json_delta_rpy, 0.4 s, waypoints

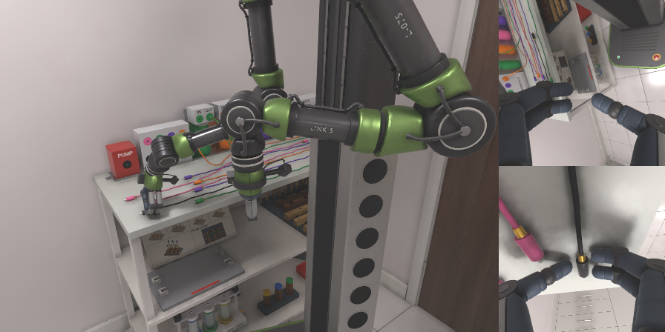R 429 -275 3, 25 13 -96, -34 94 3, 22, tips 0 -20 129, 12 19 130, -12 19 130. L 171 92 208, -14 -62 -77, 11 76 -64, 21, tips 0 20 130, 12 -18 131, -12 -18 131. Base. Camera 322 772 591, -20 -89 -40, -97 24 -4

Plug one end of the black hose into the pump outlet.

{"right": {"position": {"x": 0.3, "y": 0.7, "z": -1.4}, "grip": 0.10, "thumb": {"thumb_x": 0.0, "thumb_y": 5.5, "thumb_z": 0.0}, "index": {"index_x": 0.0, "index_y": -4.1, "index_z": 0.9}, "middle": {"middle_x": 0.0, "middle_y": -5.4, "middle_z": 0.2}}, "left": {"position": {"x": 0.0, "y": -0.4, "z": 0.0}, "rotation": {"roll": 0.4, "pitch": -0.1, "yaw": 0.0}, "thumb": {"thumb_x": 0.0, "thumb_y": -0.1, "thumb_z": 0.1}, "index": {"index_x": 0.0, "index_y": -0.6, "index_z": 0.0}, "middle": {"middle_x": 0.0, "middle_y": -0.6, "middle_z": 0.0}}, "base": {"forward": 0.1, "left": -0.3, "turn_left": 0.0}}
